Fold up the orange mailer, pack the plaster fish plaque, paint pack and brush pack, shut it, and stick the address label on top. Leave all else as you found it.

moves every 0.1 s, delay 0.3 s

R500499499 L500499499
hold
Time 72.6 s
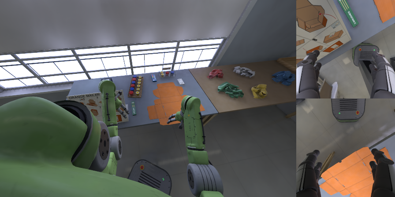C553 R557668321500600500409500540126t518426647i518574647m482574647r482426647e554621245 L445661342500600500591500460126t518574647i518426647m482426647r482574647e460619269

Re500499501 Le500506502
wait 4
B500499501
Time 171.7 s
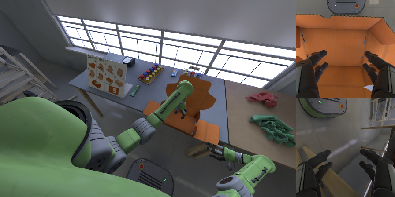C553 R615703286439569539442428538073t518455647i518545647m482545647r482455647e585633233 L551660339500600500410500543095t519555647i518444647m482444647r482555647e495618290

L500500499500500500500
L500500500
hold
hold
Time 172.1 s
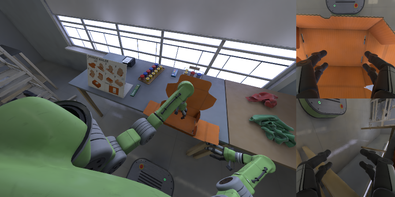C553 R615703286439570539442428538073t518455647i518545647m482545647r482455647e586633234 L551660339500600500410500543095t519555647i518444647m482444647r482555647e496619289

hold
L497499499
L496499500
R499499499 L497499500
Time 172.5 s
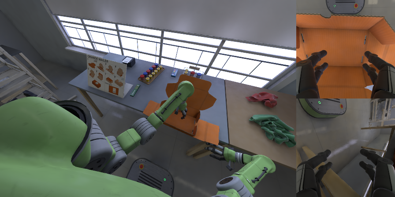C553 R615703286439569539442428538073t518455647i518545647m482545647r482455647e586633233 L551660339500600500410500543095t519555647i518444647m482444647r482555647e495618290

hold
hold
R499499500 L499515500
R499499501500501500500 L500531501500501500500
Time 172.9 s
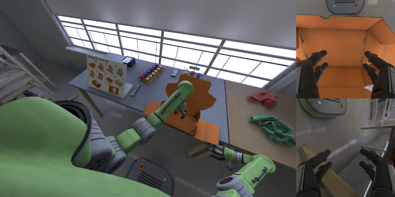C553 R615703286439569539442428538073t518455647i518545647m482545647r482455647e586633233 L550660339500600500410500543095t519555647i518444647m482444647r482555647e495618289

L499538502
R499499501 L500533502
R499499501 L499525500
R499496501 L499516499
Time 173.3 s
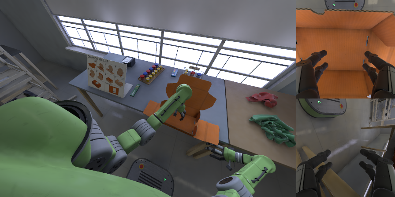C553 R615703286440569539442428538073t518455647i518545647m482545647r482455647e586633234 L550668340499600500410500544095t519555647i518444647m482444647r482555647e495622289

R499485500500501499500 L498508499
R499472500 L498508499
R499465501
R498463502500500499500 Lr500499500
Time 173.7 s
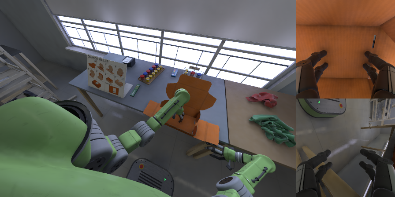C553 R615702287440569539442428538073t518455647i518545647m482545647r482455647e586633234 L551676341500600500410500544095t519555647i518445647m482445647r482556647e494626289

R497461503501499498500
R496459504501498498500 Lm500500499
R493459507502497498500
R489460511503497498500m500501500
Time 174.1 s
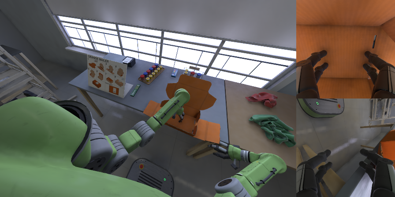C553 R615687287442571540441430539073t518455647i518545647m482545647r482455647e582629233 L551676341501600500410500544095t519556647i518445647m482445647r482556646e495626290

R485463516503496499500 Lt500500499
R483466521502495500500
R481470526501494500500 Lm500500501r500498501
R479474529501495501500
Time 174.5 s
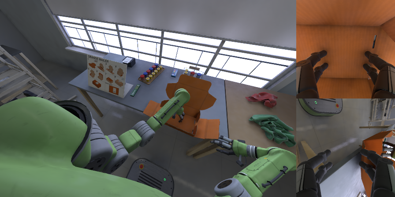C553 R612671291444572540437431535073t518455647i518545647m482544647r482455647e578623232 L551676341500600500410500544095t519556647i518445646m482445646r482556646e495626290

R477480531501495501500e499496512 Le499502499
R476485532501496501500
R475490530
R475494526502500501500t500499500i500502500m500502500r500499500 Lr500497501
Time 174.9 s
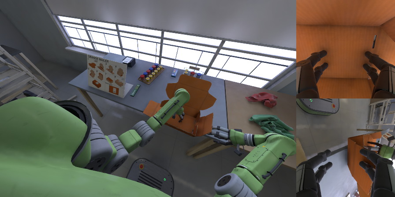C553 R604659301441571537434430529072t518455647i518544647m482545647r482455647e577617235 L551676341501600500410500544095t519556646i518445646m482445647r482556646e495626290

R474499520503500500500
R476501514t500499500
R485501507i500503500
Lt500500501
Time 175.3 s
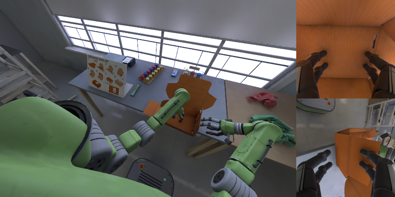C553 R593655313439570537434429526073t518455647i518544647m482545647r482455647e575618239 L551676341501600500410500544095t519556646i518445646m482445647r482556646e495626290

Ri500505500
Lr500497502
R501500500501500499500t500501500i500502500m500498500r500501500
R512497496501500498500
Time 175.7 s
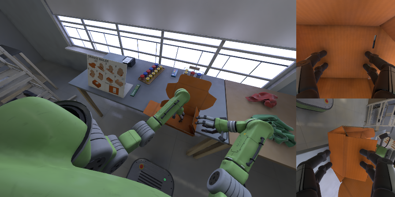C553 R588655315439570537434429524073t518455647i518543646m482546647r482455647e572619239 L551676341501600500410500544095t519556647i518445646m482445647r482556646e495626290

R524492492501501497500i500501501 L497505499
R529487491501501495500 L495492498499499499500m500499500r500497501
R526482493501501494500m500501500 L493476498499498497500t500503500i500496501m500496500r500501501
R516468498502501491500i500501500 L487460502499496491500t500509500i500491500m500491500r500509500
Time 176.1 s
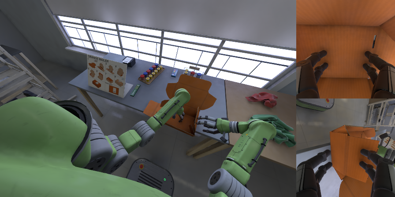C553 R592654314440570538433430524074t518455647i518545646m482545647r482455647e572619239 L551676341500600501410500544095t519556647i518444646m482444647r482556647e495626290

R503457504502501489500t500497500i500503500m500503500r500497500 L479453505498493486500t500512500i500487500m500487500r500515499
R488458511501502487500t500495500i500505500m500506500r500494500 L472451508496490482500t500513500i500486500m500486500r500517499e474493499
R477469518499503487500t500495500r500495500 L469454511494487481500t500501500i500501500m500501500r500501499e473494501
R465485526497503487500e484504507 L468467513491485482500t500501499i500501499m500501499r500500499
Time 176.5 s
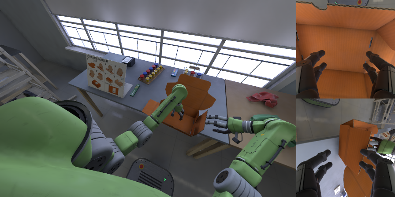C553 R601645312448575541426436523074t518455647i518545647m482545647r482455647e575614238 L547665340508600500409508540109t519562647i518438647m482438647r482560648e490624287

R456499531494503488500t500498500i500502500m500502500r500498500e482508511 L469483514487483484500t500506499i500496499m500495499r500505499
R454514531489503487500t500494500i500506500m500506500r500494500e483508516 L470497514484481487500t500511497i500486496m500486496r500514496
R457523529486503487500m500505500e484504522 L470504513482480489500t500516492i500484492m500484492r500516492
R461532525484503487500e485504527 L469509512480479490500t500517489i500483489m500483489r500517489
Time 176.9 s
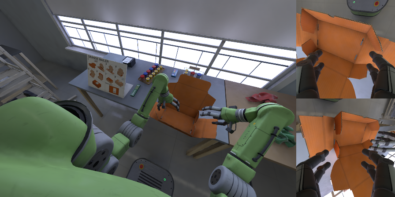C553 R591635321465584540417452528084t518450647i518550647m482550647r482450647e570612240 L537649345535594495408535520121t519569647i518432647m482432647r482568647e480622288

R466537521483503487500 L469509512480479490500t500518487i500481488m500481488r500519488
R473542514483503487500 L469509511481480490500t500516487i500482488m500482488r500518488
R479543507484502488500 L471509511481480490500t500509492m500489492
R487543501488501492500 L476511509480482491500i500495496m500495496
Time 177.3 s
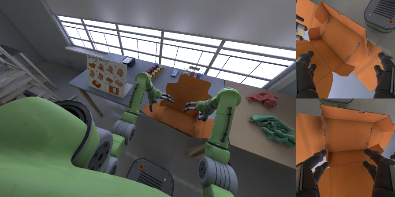C553 R574646332483596522411476539094t518445647i518555647m482555647r482445647e563615248 L524651350553584484415550482126t519589637i518412638m482412638r482588638e472621289

R493540499493500495500 L484514507478484492500
R497537499497500498500 L495517504475487493500
R499532499 L505520502473490495500
R501525499 L509522501473492495500
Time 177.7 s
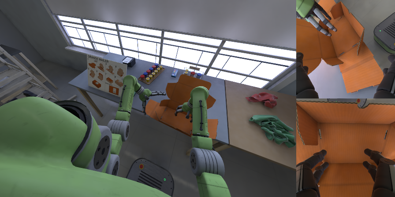C553 R567665334498600502410498544095t518444647i518555647m482555647r482445647e558617257 L514655354569569479433550446126t519601627i518398629m482400630r482602629e466621290

R501518499 L510523500473492495500
R500509499 L510522499473492495500
L512521499474493496500
Rm500501500 L516518498479496496500
